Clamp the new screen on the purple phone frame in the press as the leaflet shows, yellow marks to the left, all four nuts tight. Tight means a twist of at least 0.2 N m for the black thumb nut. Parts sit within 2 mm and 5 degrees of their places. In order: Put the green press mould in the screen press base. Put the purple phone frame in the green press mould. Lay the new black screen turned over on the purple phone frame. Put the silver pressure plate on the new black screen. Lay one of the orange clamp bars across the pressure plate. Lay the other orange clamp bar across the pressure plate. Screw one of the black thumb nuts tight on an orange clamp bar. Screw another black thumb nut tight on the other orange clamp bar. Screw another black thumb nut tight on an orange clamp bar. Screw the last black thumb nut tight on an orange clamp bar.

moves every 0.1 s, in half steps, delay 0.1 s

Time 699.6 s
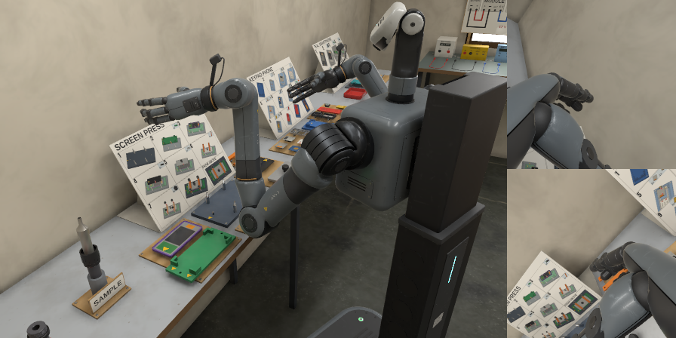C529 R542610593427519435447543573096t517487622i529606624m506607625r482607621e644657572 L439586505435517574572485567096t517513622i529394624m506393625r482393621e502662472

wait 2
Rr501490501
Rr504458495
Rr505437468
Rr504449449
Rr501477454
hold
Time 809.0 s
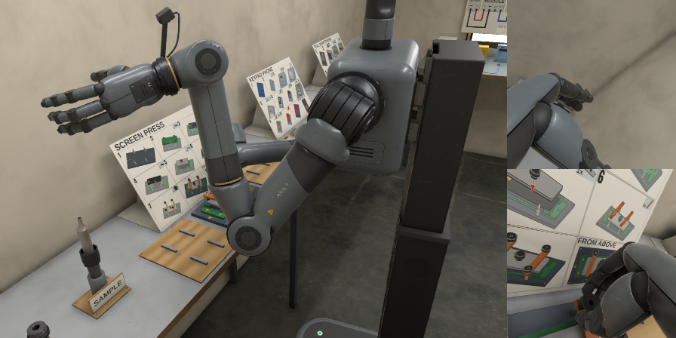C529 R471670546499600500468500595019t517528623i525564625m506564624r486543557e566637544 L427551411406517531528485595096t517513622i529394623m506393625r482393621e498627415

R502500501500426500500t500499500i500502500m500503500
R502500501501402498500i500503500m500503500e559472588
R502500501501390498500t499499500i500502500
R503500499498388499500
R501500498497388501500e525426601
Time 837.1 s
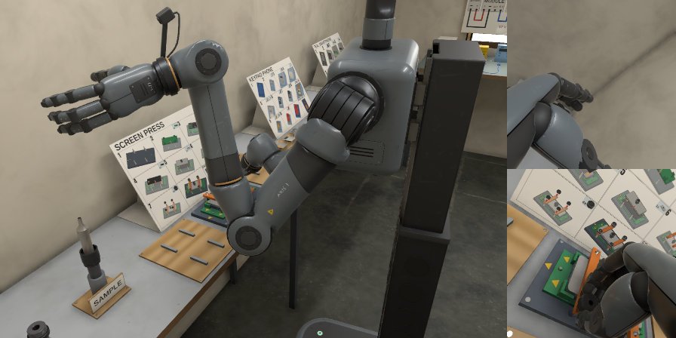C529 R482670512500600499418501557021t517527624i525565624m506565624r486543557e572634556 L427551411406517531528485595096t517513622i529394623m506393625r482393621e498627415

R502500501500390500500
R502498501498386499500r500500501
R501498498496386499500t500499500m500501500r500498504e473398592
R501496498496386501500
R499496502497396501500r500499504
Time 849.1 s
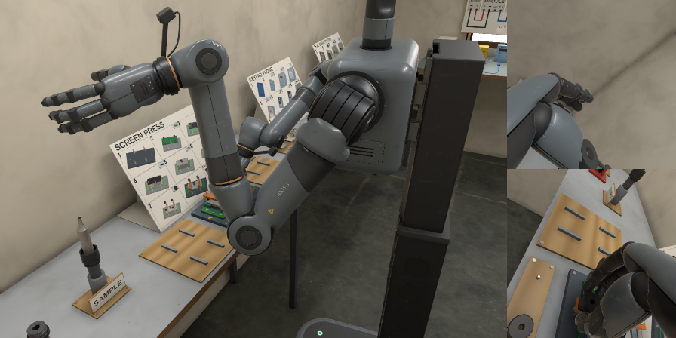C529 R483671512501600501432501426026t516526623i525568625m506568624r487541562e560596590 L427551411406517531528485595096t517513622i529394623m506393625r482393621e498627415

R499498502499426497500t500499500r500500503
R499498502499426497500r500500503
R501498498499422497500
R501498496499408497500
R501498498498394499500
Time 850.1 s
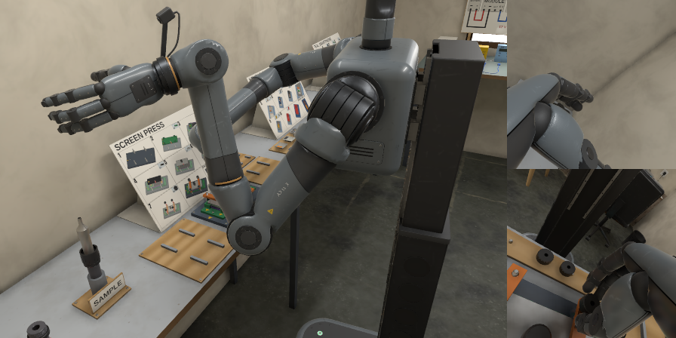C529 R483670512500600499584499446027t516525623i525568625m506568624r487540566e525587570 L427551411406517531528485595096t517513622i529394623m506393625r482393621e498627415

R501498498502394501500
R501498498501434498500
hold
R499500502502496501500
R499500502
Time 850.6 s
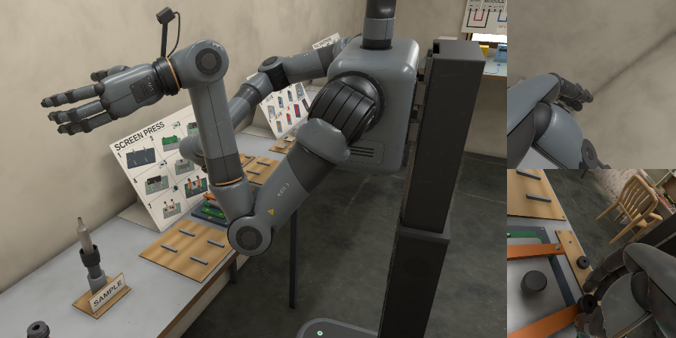C529 R483670512501600500599499514027t516525623i525568625m506568624r487540567e517586558 L427551411406517531528485595096t517513622i529394623m506393625r482393621e498627415

hold
Rt500503500i500496500m500498500
R501500498t500505500i499494500m500496500
R501500498500506500500m500496500
R500500500500522500500t500499500i500497500m500496500
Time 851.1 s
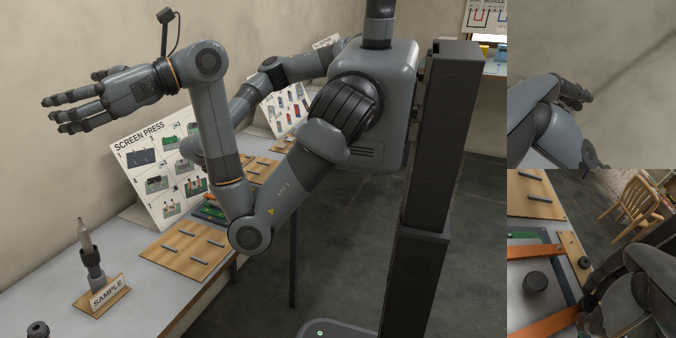C529 R483670512501600500599499514023t517527624i525565625m506567624r487540567e517586558 L427551411406517531528485595096t517513622i529394623m506393625r482393621e498627415

R502500501500542500500t501506499i500496499m500499500
R502500501500572500500t502517495i499492497m500495497r500500497e523502537
R500500500499598502500t503526491i499488495m500491495
R502500501497608501500t503523492i499489496m500492496r500500497e549504567
R503500499498612499500i499488496m500491497r500500497
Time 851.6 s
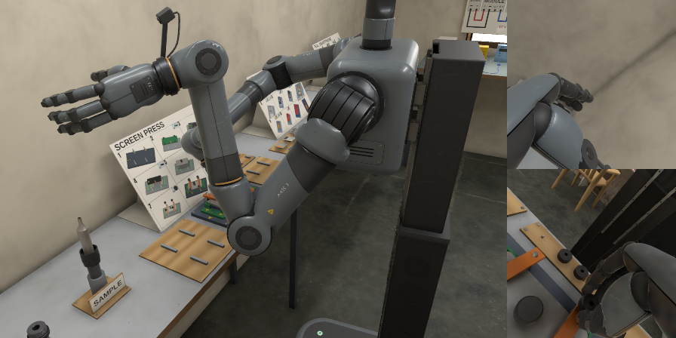C529 R483670512500600501592500461017t516529623i525563624m506563623r487541564e522587566 L427551411406517531528485595096t517513622i529394623m506393625r482393621e498627415

R503500499500612500500t503522492i499487496r500500497e566494571
R503498499500610500500t503522493r500500497
R502500501499602502500e567480559
R500500500499596502500t504520494i499488497r500500497
R499500502499588502500t503519494i499489497m500492497
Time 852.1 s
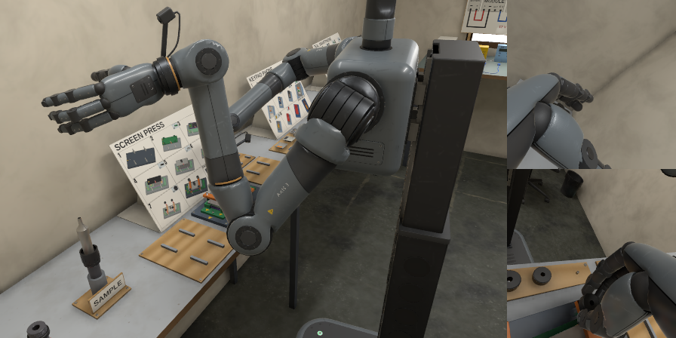C529 R484670512501600501513501401017t516530623i525563625m506564624r487541560e540584584 L427551411406517531528485595096t517513622i529394623m506393625r482393621e498627415

R499500502499576502500t503517495r500501498
R500500500499570502500t502515495i499489496m500493497
R501502498499572502500t502514496i499490497m500494498r500501499
R501502498499578502500t502513496i499491497r500501499
R502500501501584503500t502515495r500501499
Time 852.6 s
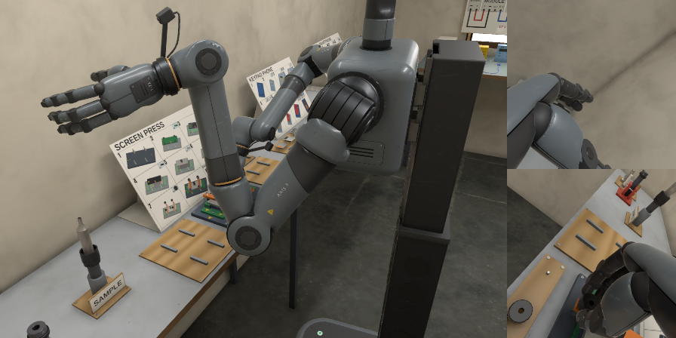C529 R483670511502600500442501419017t516529623i525563625m506564624r487542558e554588591 L427551411406517531528485595096t517513622i529394623m506393625r482393621e498627415

R500502500502594501500
R500502500502606501500t502516496i499490497m500493498
R500500500503612503500t503517495i499489497m500492497
R500500500504614501500t503518495e507598412
R499502502502614501500t503517495
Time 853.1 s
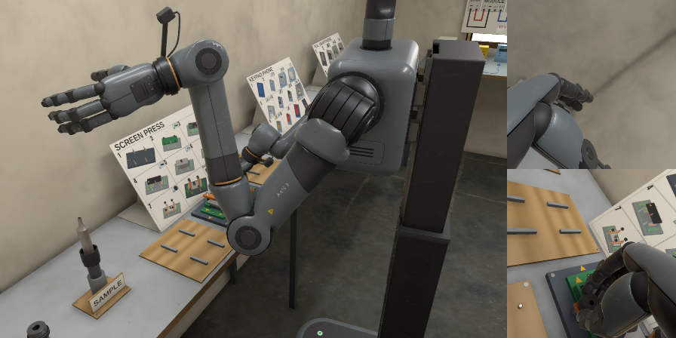C529 R483670511501600498400501498017t516530623i525563625m506564624r486543557e569616579 L427551411406517531528485595096t517513622i529394623m506393625r482393621e498627415

R499502502502610501500t502516495m500493497e475572394
R502500501504574499500i499490497m500494498
R502500501504530499500t501515496m500495498
R502500501503506499500t501513496i499491497m500495498
Rt501510498i499493498m500497499
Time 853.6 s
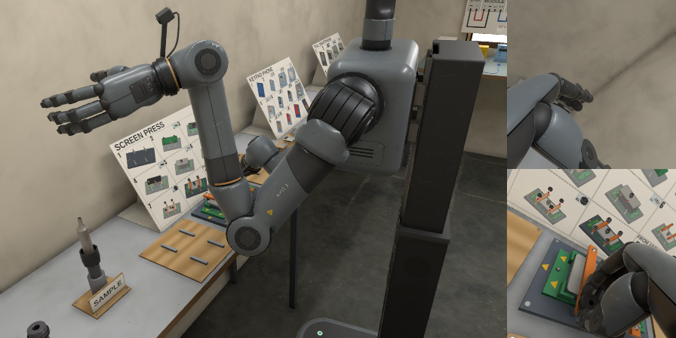C529 R482670512500600499427500568017t517529623i525563625m506563624r486543557e566631559 L427551411406517531528485595096t517513622i529394623m506393625r482393621e497627415

Rt501509498i499494498
R502500501501498498500t500504499i500497499m500499499
R502500501501496498500t500500499i500501500m500501500
R502500501500482500500t500499500
R502500501500462500500t500499500i500501500m500502500
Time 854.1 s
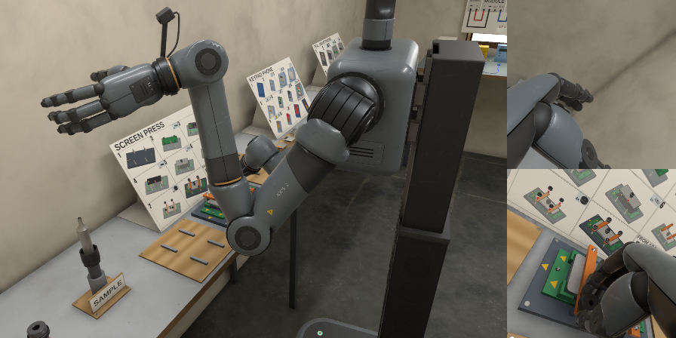C529 R483670512500600499426501567020t517528623i525564625m506564624r486543557e565631559 L427551411406517531528485595096t517513622i529394623m506393625r482393621e498627415

R501500503500432500500t500498500i500502500m500502500e516456571
R502500501500404500500t500497500i500503500m500503500
R502500501498392499500
R500498500498388499500t500499500m500501500e496404585
R500498500498386499500i500501500r500499504
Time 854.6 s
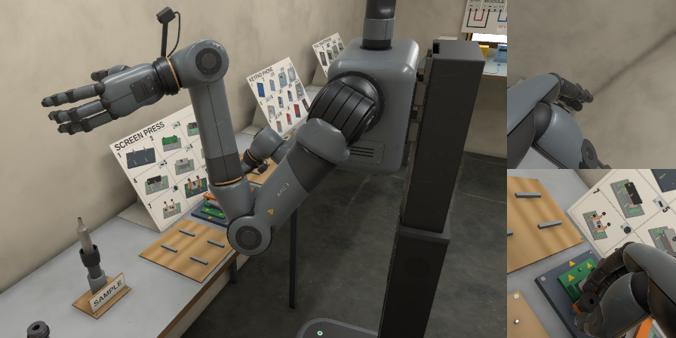C529 R483671512501600500400501504026t517525623i525568625m506568624r486543557e569618577 L427551411406517531528485595096t517513622i529394623m506393625r482393621e498627415

R500498500498388499500r500499505
R499498502496404499500m500501500r500499505
R499496504496424499500r500499505
R499498504498434499500r500499504
R497498501498434499500r500499504
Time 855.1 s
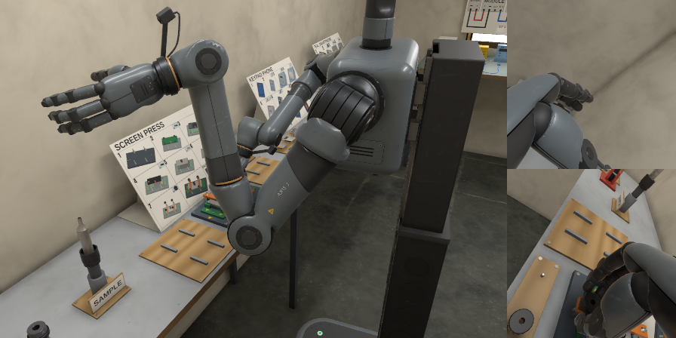C529 R484671512501600500439501421027t517525623i525569625m506569624r487541563e556590590 L427551411406517531528485595096t517513622i529394623m506393625r482393621e498627415

R497498501500434500500
R498498499500434500500e460494480
R501498498499428497500e470532475
R503498499499410496500
R501498498501394498500
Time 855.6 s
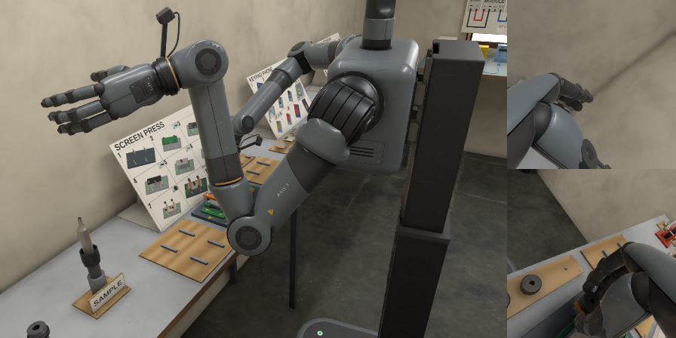C529 R484671512500600500498500400027t517525623i525569625m506569624r487540567e542582586 L427551411406517531528485595096t517513622i529394623m506393625r482393621e498627415

R499498496499388497500
R498498495499388497500e426508426
R497498497501388498500
R500498500502386501500
R501498498502388501500e446482429
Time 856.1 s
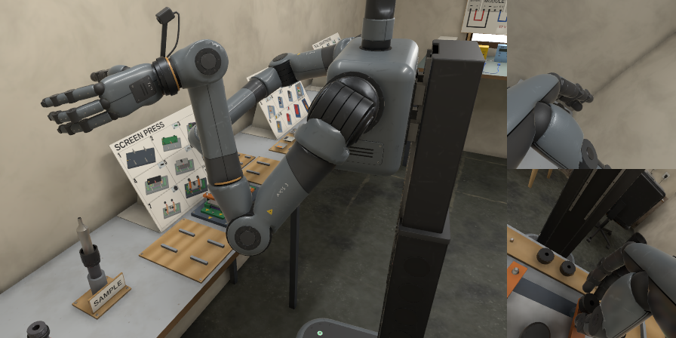C529 R483671512501600499585499447028t517525623i525569625m506569624r487540567e525587569 L427551411406517531528485595096t517513622i529394623m506393625r482393621e497627415

R501498498503398499500
R498498499503440499500
R501500498503480499500
hold
hold
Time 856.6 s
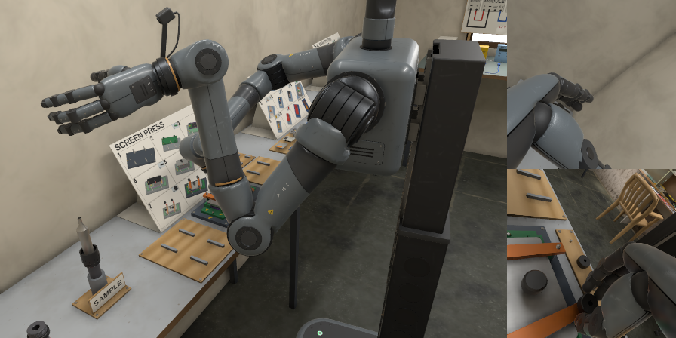C529 R483671512501600500599499513028t517525623i525569625m506569624r487540567e516584558 L427551411406517531528485595096t517513622i529394623m506393625r482393621e498627415

R500498500t500503500i499494499m500497500
R498498499499504502500t500505500i499493499m500496500
R498500499499522502500m500496500
R502500501500542500500t500499500i500500501m500496500e509500518
R502500501500572500500t501505499i500497500m500499500
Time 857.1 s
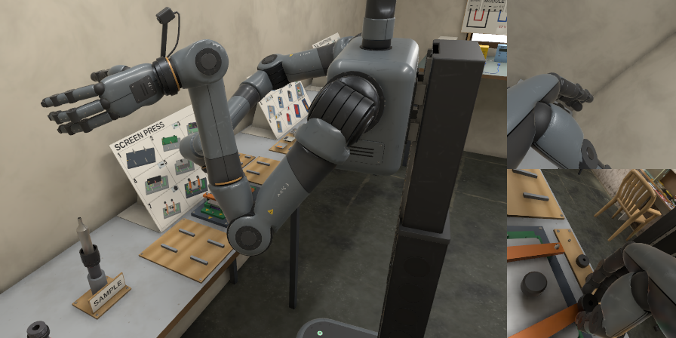C529 R483670512500600500600500502021t516527624i525564625m506565624r487540567e518584560 L427551411406517531528485595096t517513622i529394623m506393625r482393621e498627415

R500500500500598500500t502517495i499492497m500494497r500500498e536506555
R501500503498610499500t503526491i499487495m500490495r500500497
R502500501497612501500e561496576
R502498501499612502500t503524492i499487496m500490496r500500497
R502498501500610500500r500500497e566482567
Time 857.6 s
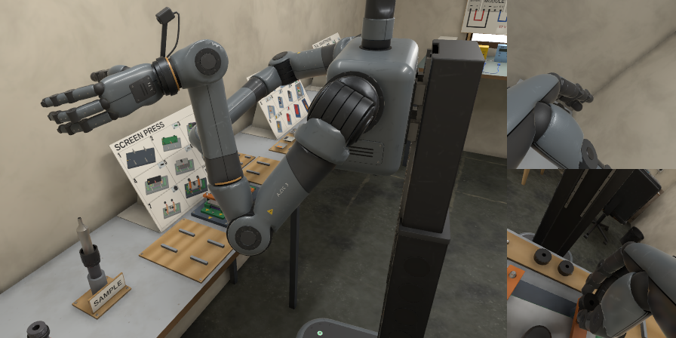C529 R483671512500600500568500427017t516530623i525563624m506563623r487540564e528585574 L427551411406517531528485595096t517513622i529394623m506393625r482393621e498627415

R502500501498604499500t504523492r500500497
R500500500497594501500t504521493r500500497e548464544
R500500500499582502500t503519494i499488496m500491497r500500497
R499500502499570502500t503518494i499489496m500492497
R500500500499562502500t502517495r500501498
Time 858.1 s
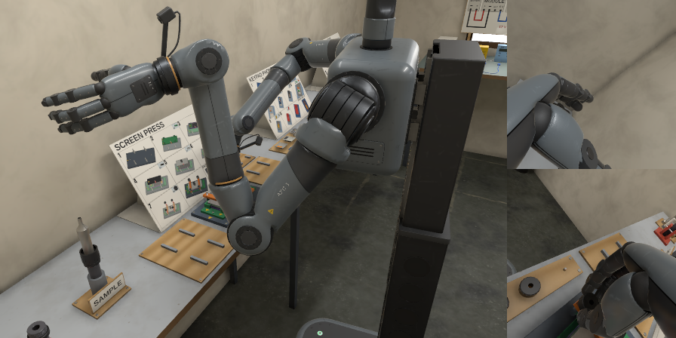C529 R483671512501600501482501402017t516530623i525564625m506563624r487540559e541577587 L427551411406517531528485595096t517513622i529394623m506393625r482393621e498627415

R503500499499558502500t502516495i499489497m500493497
R503500499497564501500r500501499e575580515
R503500499499572502500i499490497r500501499
R500500500501580503500
R500500500502592501500
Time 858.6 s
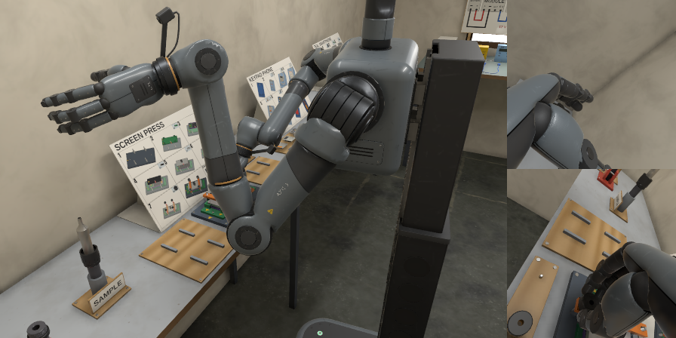C529 R483671512502600499428501431017t516530623i525563625m506564624r487541557e557591591 L427551411406517531528485595096t517513622i529394623m506393625r482393621e498627415

R500500500502606501500
R498500499501610503500e523602434
R500500500501612503500
R499500502502612501500e486586406
R499500502503608499500t503517494i499489496m500492497r500501500
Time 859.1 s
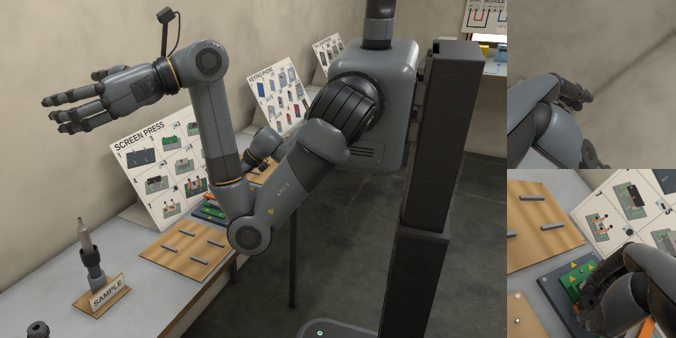C529 R483671512500600498405501532017t516530623i525564625m506564624r487542557e566623571 L427551411406517531528485595096t517513622i529394623m506393625r482393621e498627415

R500500500504570499500
hold
R502498501502504501500t503520494m500492497
R502498501500500500500t502515496i499491498m500494498
Rt502512497i499493498m500496498
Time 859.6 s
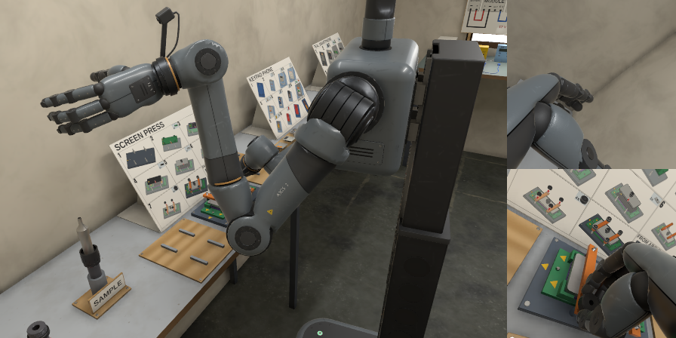C529 R483671512500600499427500568017t517530623i525563624m506563623r486543557e563629561 L427551411406517531528485595096t517513622i529394623m506393625r482393621e498627415

R502498501500498500500t501504499i500497499m500498499
R501500503500494500500t500499500i500500499m500500499
R501500503500480500500i500501500m500501500
R500498500500460500500t499499500i500501500m500502500e507474542
R500500500500430500500t499498500i500502500m500502500
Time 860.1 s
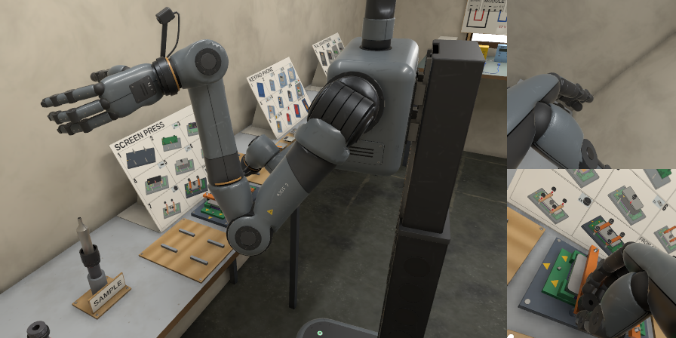C529 R483671512500600499422501562020t517528623i525565624m506564623r486543557e564628563 L427551411406517531528485595096t517513622i529394623m506393625r482393621e498627415

R502502501500402500500m500502500e516428590
R502500501498390499500
R502498501498388499500i500501500r500499503
R502498501498388499500i500501500m500501501r500499505e474392565
R503498499498390499500i500501500r500499505
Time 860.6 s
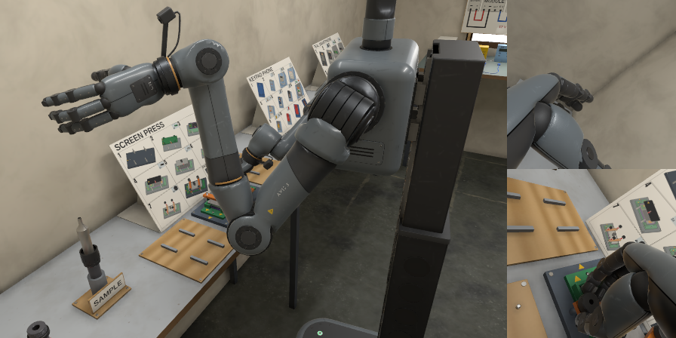C529 R483671512501600500402501480024t516526623i525567624m506567623r486543557e566609584 L427551411406517531528485595096t517513622i529394623m506393625r482393621e498627415

R499496502496408499500r500499504
R499496502496428499500t501500500m500501500
R499498502498438499500t501499500r500499503
R499498504500442500500e435428486
R497498503500442500500r500500502e448462480
